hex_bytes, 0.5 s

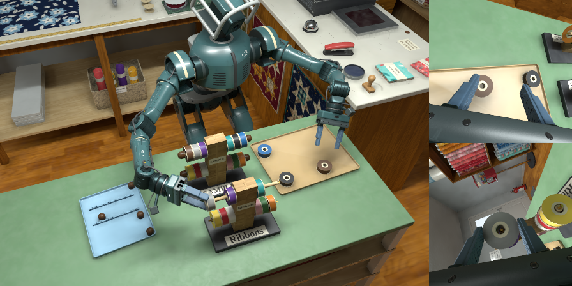R -37 1005 696, 92 12 -36, -7 98 17, 56. L 421 1084 1011, -18 75 -63, -97 -24 -1, 69. Base. Camera 1219, 0 73 69, 100 1 0

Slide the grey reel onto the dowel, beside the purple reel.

6D780394E8008008008D18008008008008008005FC800800800
